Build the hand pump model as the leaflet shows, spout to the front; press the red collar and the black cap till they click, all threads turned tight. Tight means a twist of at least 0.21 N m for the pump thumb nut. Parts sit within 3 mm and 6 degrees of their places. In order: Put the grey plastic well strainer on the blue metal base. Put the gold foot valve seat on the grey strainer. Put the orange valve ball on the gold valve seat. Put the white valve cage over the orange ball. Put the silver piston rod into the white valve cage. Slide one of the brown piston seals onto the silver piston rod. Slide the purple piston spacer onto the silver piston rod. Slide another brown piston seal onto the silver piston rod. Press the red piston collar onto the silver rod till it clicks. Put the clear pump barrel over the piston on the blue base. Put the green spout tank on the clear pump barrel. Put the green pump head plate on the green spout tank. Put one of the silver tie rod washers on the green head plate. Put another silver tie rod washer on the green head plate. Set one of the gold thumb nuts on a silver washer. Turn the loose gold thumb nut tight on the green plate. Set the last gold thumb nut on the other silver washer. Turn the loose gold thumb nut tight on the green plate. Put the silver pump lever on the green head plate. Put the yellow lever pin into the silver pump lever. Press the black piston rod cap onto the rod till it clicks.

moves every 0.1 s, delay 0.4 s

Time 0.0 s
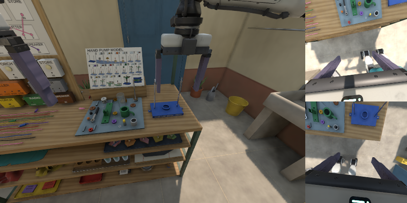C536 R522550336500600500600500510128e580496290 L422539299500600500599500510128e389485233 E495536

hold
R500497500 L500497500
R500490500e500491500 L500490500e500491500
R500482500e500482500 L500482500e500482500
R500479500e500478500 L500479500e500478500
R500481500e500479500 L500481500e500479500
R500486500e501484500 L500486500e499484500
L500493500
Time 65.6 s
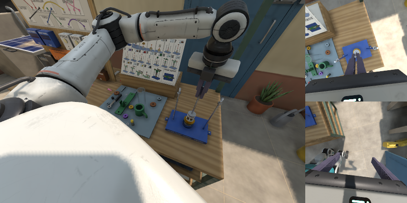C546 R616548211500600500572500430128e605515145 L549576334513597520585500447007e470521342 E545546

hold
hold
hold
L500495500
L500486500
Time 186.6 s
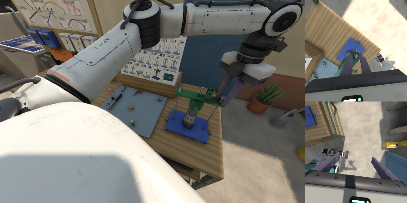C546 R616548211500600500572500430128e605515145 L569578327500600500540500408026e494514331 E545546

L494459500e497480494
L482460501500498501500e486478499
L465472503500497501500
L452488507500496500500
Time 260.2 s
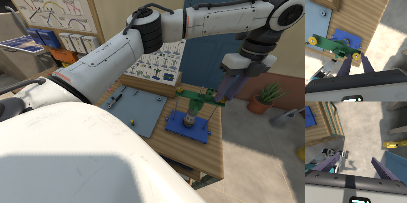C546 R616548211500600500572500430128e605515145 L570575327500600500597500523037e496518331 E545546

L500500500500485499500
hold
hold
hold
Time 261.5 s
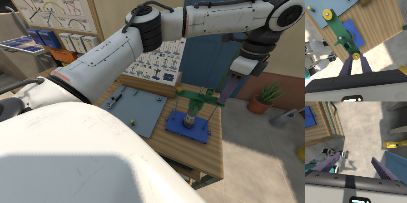C546 R616549211500600500572500430128e604515145 L570575327500600500578500563029e495517331 E545546

L500500500500554500500e501502500
L500500500500554500500
L500500500500555500500
L500500500501555500500e501502500
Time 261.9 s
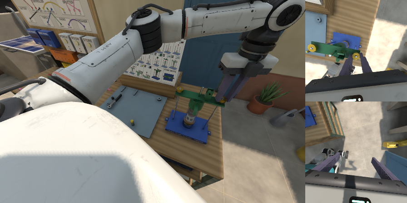C546 R616549211500600500572500430128e604515145 L570575327500600500599500487029e495519332 E545546

L501500500500554500500
L501500499500554500500
L501500499500555500500e499502500
L501500499500555499500
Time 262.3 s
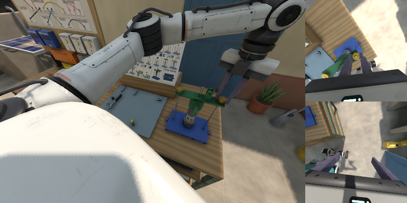C546 R616549211500600500572500430128e605515145 L570575327500600500566500425029e496521332 E545546

L501500499500554499500
L501500499500554500500e499501500
L501500499500555500500
L501500498500555500500
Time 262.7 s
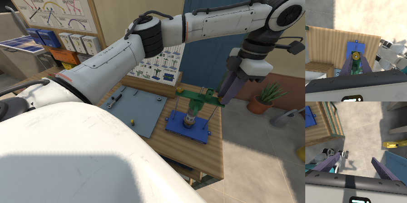C546 R616548211500600500572500430128e605515145 L570575327500600500481500402029e496521332 E545546

L500500498500554500500
L500500498499555500500e499500500
L500500498499556500500
L500500500500553500500
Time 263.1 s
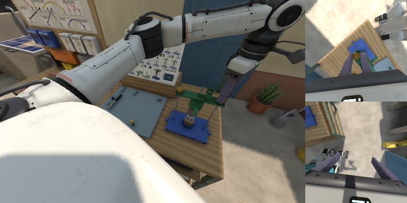C546 R616549211500600500572500430128e605515145 L570576327500600500415500447029e496522332 E545546

L500500500500542500500
L500500500500530500500
L500500500500517500500
hold
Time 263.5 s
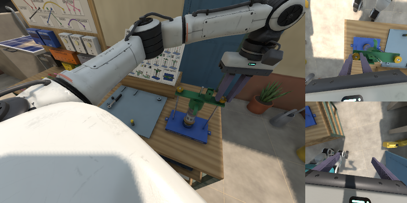C546 R616548211500600500572500430128e605515145 L570575327500600500403500526029e496523332 E545546

hold
L501500500500508500500e498498500
L501500500500514500500
L501500500500511500500
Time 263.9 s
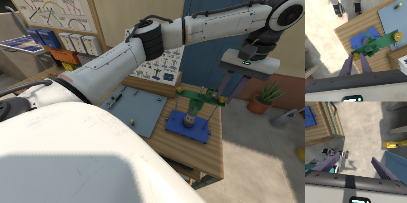C546 R616548211500600500572500430128e605515145 L570575327500600500425500566029e497524332 E545546

hold
hold
L500500499500506499500
L500500499500511499500
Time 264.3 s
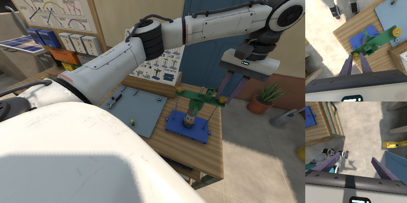C546 R616548211500600500572500430128e605515145 L570575327500600500433500574029e497524332 E545546

L500500499500509500500
hold
hold
L501500500500501500511
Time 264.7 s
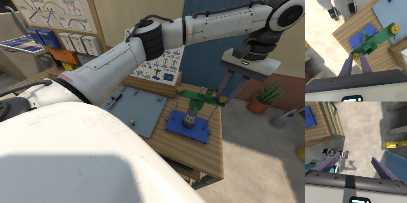C546 R616548211500600500572500430128e605515145 L570575327500600500437500578029e497524332 E545546

hold
hold
L500500500
L499498500
L499490500
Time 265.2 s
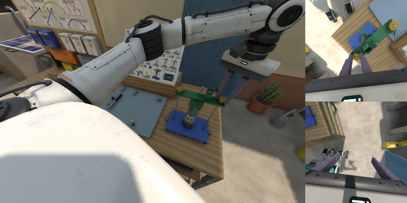C546 R616548211500600500572500430128e605515145 L570575327500600500442500582029e497524332 E545546

L499479501499499500500
L493466503499495499500
L485458506499489498500e484474503
L472467511497480497500e466475512
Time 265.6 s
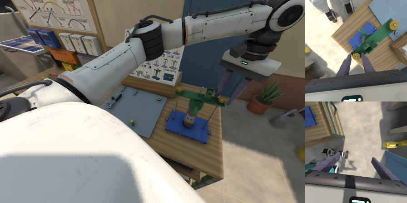C546 R616548211500600500572500430128e605515145 L570575327500600500443500582040e497524332 E545546

L462481515496473496500e452490521
L457496517495469495500e446503524
L457505516495467495500e444509521
L458511516495467496500e444512516
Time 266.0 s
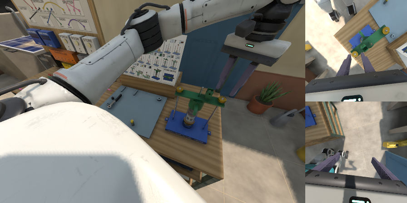C546 R616549211500600500572500430128e604515145 L567562328502600499437502577040e494517332 E545546

L459513515495468495500
L459515515495468495500
L459515515495468496480
L460516515495468496500
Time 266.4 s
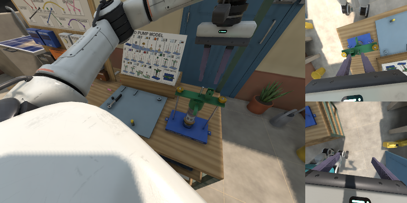C546 R616548211500600500572500430128e605515145 L549558335511599496410511542040e471515341 E545546

L460517515495468495500
L460518516496467495500
L460518516496467496500
L460519515495468496500
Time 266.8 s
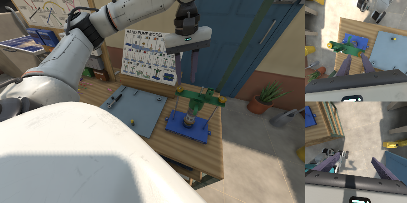C546 R616548211500600500572500430128e605515145 L531564341521598497402520494040e446522344 E545546

L461519515495468495500
L461520516496468495500
L461521517496468495500
L461522516495468495500
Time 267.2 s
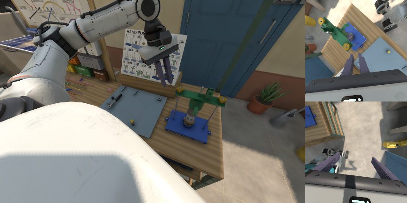C546 R616548211500600500572500430128e605515145 L514572348529596503419526447020e423529339 E545546

L461523516495468495500
L461523517496468495500
Re500499500 L460522517496468495500e476507470
L460522516495468495500e481508472
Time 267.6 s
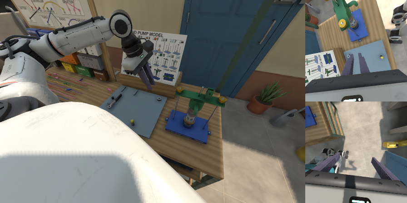C546 R616548211500600500572500430128e605515145 L497581355533594512456527414020e404535327 E545546

L460522516496468495500
L459523516496468496500
L460522516496468496500
L460523516496467495500
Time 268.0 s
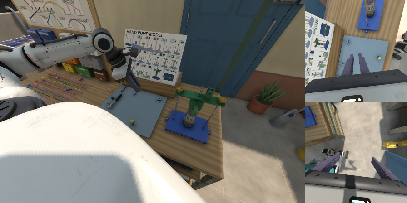C546 R616548211500600500572500430128e605515145 L479591362532592522504522402020e391537313 E545546

L459524516496467495500e494503485
L459525517496468495500
L460527518496470495500
L463532518497476496500
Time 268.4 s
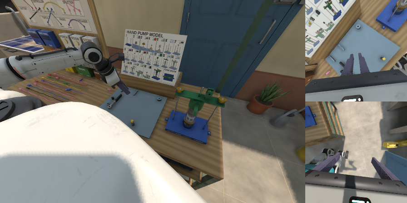C546 R616549211500600500572500430128e605515145 L462601369527591530551513415020e385539302 E545546

L468534518498483498500
L481530515499491499500e505503510
L494524510500496500500e506504512
L500515506
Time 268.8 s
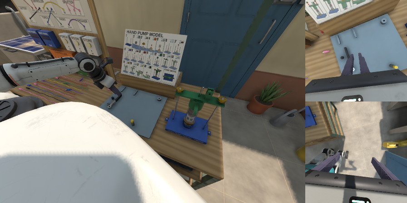C546 R616548211500600500572500430128e605515145 L444612376518592535585503448020e382539297 E545546

L501508503
hold
L501501501
hold
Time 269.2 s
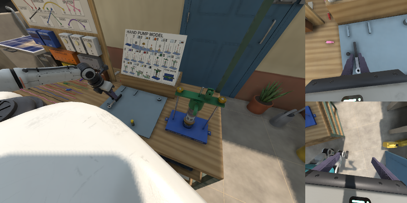C546 R616549211500600500572500430128e605515145 L435625382515592536593500463020e384540300 E545546

L500500500
hold
hold
L501509503
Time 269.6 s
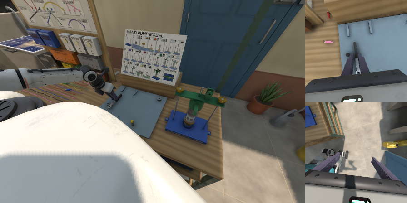C546 R616549211500600500572500430128e605515145 L436627383514592536593500463020e384540301 E545546

L503517506
L503515506
L501509504
L500504502
hold
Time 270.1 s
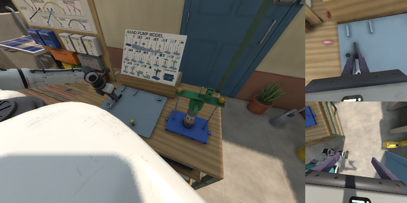C546 R616549211500600500572500430128e605515145 L436630384514592536593500463020e385540302 E545545

hold
L500500500500501500480
hold
hold
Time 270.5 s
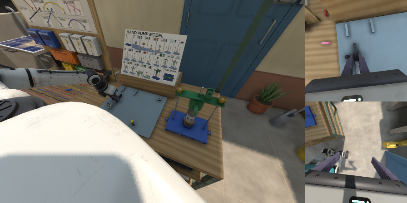C546 R616549211500600500572500430128e605515145 L436633385514592536593500463020e387539306 E545546

hold
L500498500
L502491499
L506483497
L518475492500502500500
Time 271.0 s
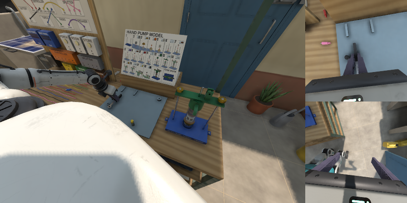C546 R616549211500600500572500430128e605515145 L436633385515592536593500463012e387539306 E545546

L530469488500505500500e499502498
L538467485499510500500e501503502
L542467483499515500500e503501506
L544467482500517500500e505500509
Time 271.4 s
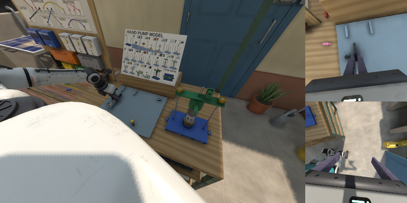C546 R616549211500600500572500430128e605515145 L438630385515592536593500462011e386539305 E545546

L544467481500518500500e507500512
L545467481499518499500e510499516
L545469481499518499500
L545470481500518500500
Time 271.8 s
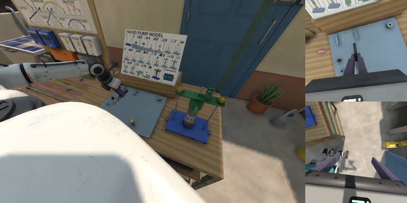C546 R616548211500600500572500430128e605515145 L453616379519592534586500450011e386539305 E545546

L545470481500518500500
L543467481500518500500
L541465481500518500500
L540463482500518499500
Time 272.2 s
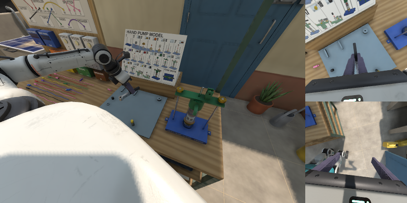C546 R616548211500600500572500430128e605515145 L472602371528592527570500429011e390539312 E545546

L540463483499518499500
L541465482499518500500
L543468480500518500500
L545471480501518500500e537481521
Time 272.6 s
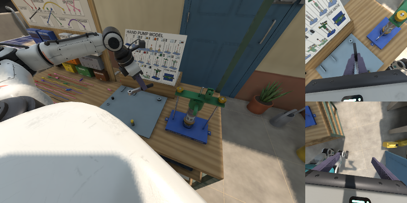C546 R616549211500600500572500430128e605515145 L491588363534592519548500412011e399536322 E545546

L546474479500518499500
L547477478500518499500
L548482477500518500500
L549485477500517500500
